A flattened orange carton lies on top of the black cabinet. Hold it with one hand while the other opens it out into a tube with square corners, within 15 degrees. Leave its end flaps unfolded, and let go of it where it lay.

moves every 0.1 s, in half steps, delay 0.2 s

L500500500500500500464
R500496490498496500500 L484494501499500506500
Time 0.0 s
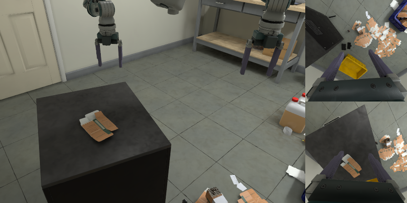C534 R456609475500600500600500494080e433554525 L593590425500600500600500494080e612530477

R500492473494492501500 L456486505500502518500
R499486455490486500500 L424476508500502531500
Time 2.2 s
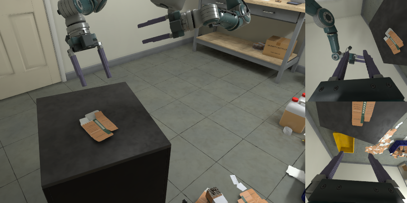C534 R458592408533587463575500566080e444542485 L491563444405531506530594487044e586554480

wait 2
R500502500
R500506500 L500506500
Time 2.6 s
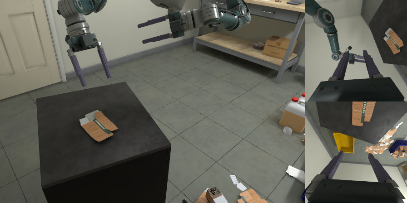C534 R458592408533587463575500566080e444542485 L491563444405531506530594487044e586554480

R500516500e500518502 L500516500e502514500
R500528500e500532500 L500530500e502528500
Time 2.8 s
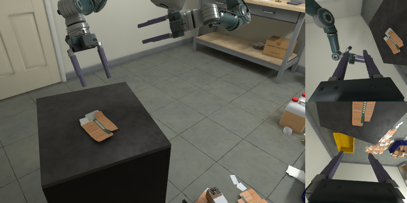C534 R458592408533587463575500566080e444542485 L491564444405531506530594487044e586554480

R500540502e500544500 L500540500e502540500
R500548500e500544500 L500548500e500546502
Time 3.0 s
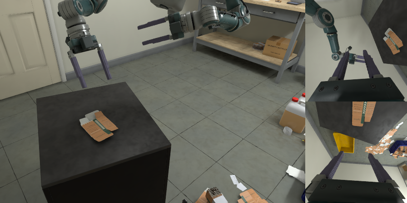C534 R458596408533587463575500566080e444545485 L491567444405531506530594487044e586557480

R500558500e502548500 L500558500e499550504
R500554500e502548500 L500554500e500548502
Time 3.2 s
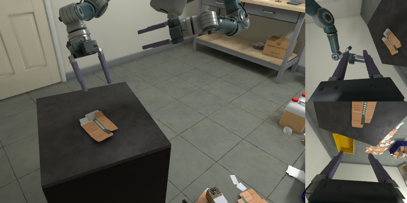C534 R458600408533587463575500566080e445550485 L491571444405531506530594487044e586561480

R500550500e500548502 L500548500e500546502
R500546500e500546500 L500544500e500546500
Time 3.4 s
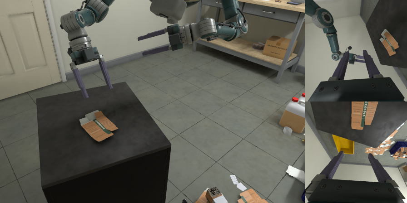C534 R458606408533587463575500566080e445555485 L491577445405531506530594487044e586567480

R500546500e500546500 L500546500e500546500
R500546500e500546500 L500546500e500546500
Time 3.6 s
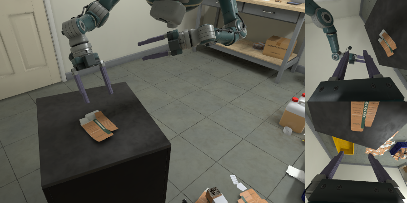C534 R458610408533587463575500566080e445559485 L491582444405531506530594487044e586571480

R500542500e498546500 L500544500e502544500
R500544500e498546500 L500544500e500546500
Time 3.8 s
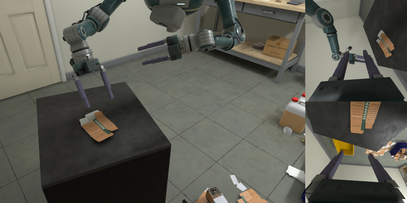C534 R458615408533587463575500566080e445564485 L491586445405531506530594487044e586576480

R500544500e500546500 L500546500e500546500
R500546500e500546500 L500546500e500546500
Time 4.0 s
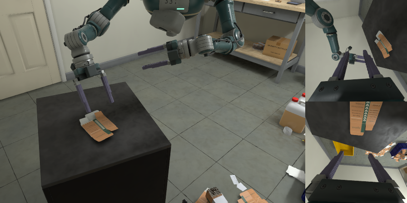C534 R458619408533587463575500566080e445569485 L491591445405531506530594487044e586580480

R500546500e500546500 L500546500e500546500
R500548500e500546500 L500546500e500546500
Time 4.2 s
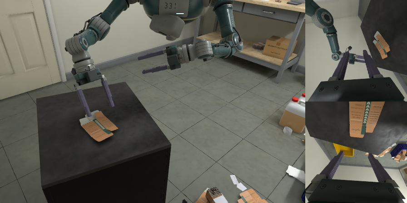C534 R458624408533587463575500566080e445573485 L491595445405531506530594487044e586585480

R500544500e500546500 L500544500e500546500
R500546500e500546500 L500546500e500546500
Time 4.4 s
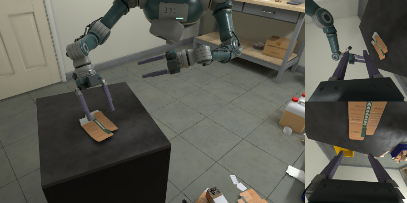C534 R458630408533587463575500566080e445578485 L491601445405531506530594487044e586590480

R500546500e500546500 L500546500e500546500
R500546500e500546500 L500546500e500546500
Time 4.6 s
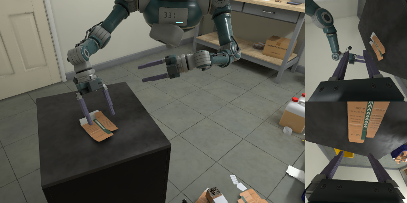C534 R458633408533587463575500566080e445583485 L491605445405531506530594487044e586594480

R500542500e498546500 L500542500e502546500
R500534500e496544501 L500534500e502542498
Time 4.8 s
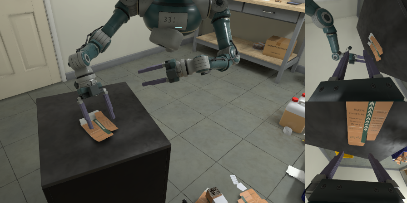C534 R458638408533587463575500566080e445587485 L491609445405531506530594487044e586599480

R500524500e498534500 L500524498e502532498
R500512500 L500514500e502516498
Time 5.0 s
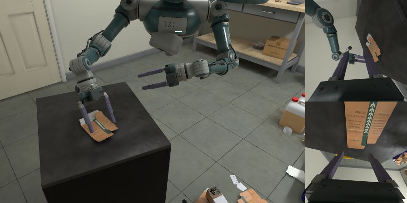C534 R458642408533587463575500566080e444592485 L491613445405531506530594487044e586604480

L500504500
hold
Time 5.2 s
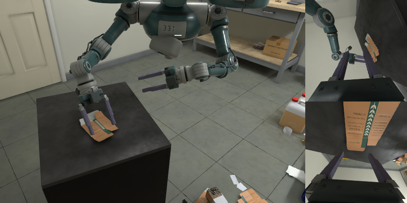C534 R458643408533587463575500566080e444594485 L491615445405531506530594487044e586606480

hold
R500502500
hold
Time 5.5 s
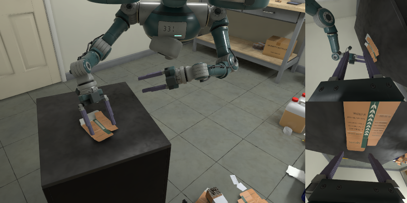C534 R458643408533587463575500566080e444594485 L491615444405531506530594487044e586605479

R502504498
R505516493
R506530489
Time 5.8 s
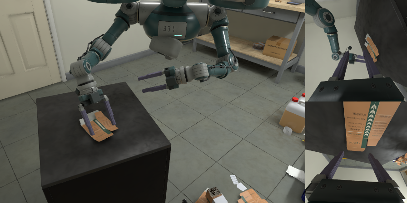C534 R458644408533587463575500566080e445594485 L491615444405531506530594487044e586605479

R504540491
R501540496
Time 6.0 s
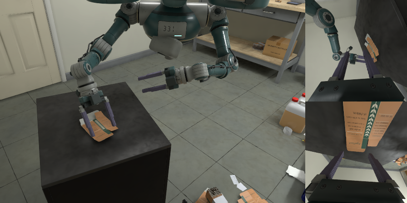C534 R459646407533587463575500566080e446594484 L491615444405531506530594487044e586605479

R500534500
R500524500
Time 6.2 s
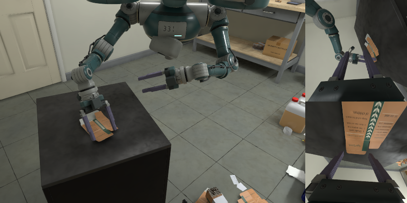C534 R459650406533587463575500566080e448594483 L491615444405531506530594487044e586605479

R500514500
R498506498
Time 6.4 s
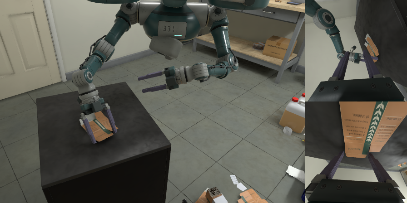C534 R459653406533587463575500566080e449594483 L491615444405531506530594487044e586605480

R498504500
hold
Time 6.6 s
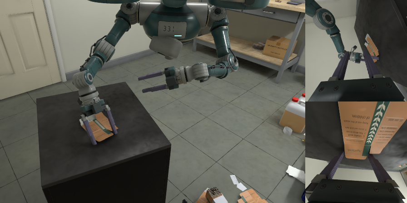C534 R459654406533587463575500566080e449594483 L491615444405531506530594487044e586605480

hold
hold
R500500500500500500497
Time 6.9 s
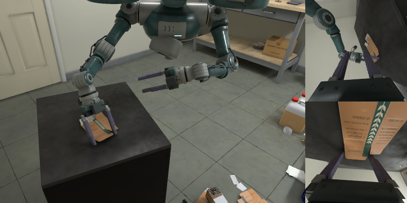C534 R459654406533587463575500566080e449595483 L491615444405531506530594487044e586605480

hold
hold
hold
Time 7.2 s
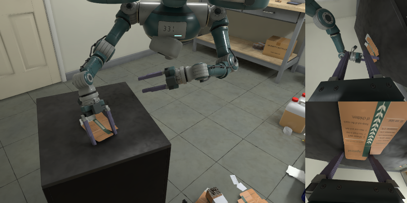C534 R459654406533587463575500566078e449595483 L491615444405531506530594487044e586605480

R500500500500502500497
hold
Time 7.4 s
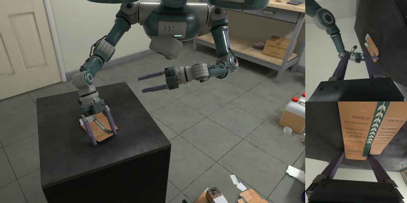C534 R459654406533587463575500566074e449595483 L491615444405531506530594487044e586605480

R500500500500500500497
hold
